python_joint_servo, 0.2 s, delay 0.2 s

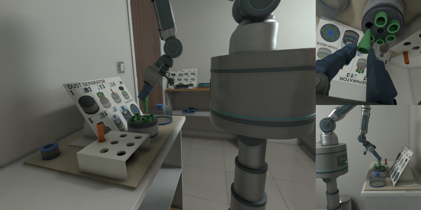R joints -28 47 144 0 -49 0, 420 211 1050, 54 29 -79, -47 88 1, 31. Torso joints 451. Base. Camera -93 702 1177, 63 -74 -23, -77 -64 -6
arm.servo_j([-0.497, 0.825, 2.517, 0.001, -0.860, 0.008])
arm.gripper.move(0.031)
torso.move(0.451)
base.move(0.000, 0.000, 0.000)

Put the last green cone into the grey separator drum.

arm.servo_j([-0.493, 0.983, 2.453, 0.007, -0.952, -0.003])
arm.gripper.move(0.025)
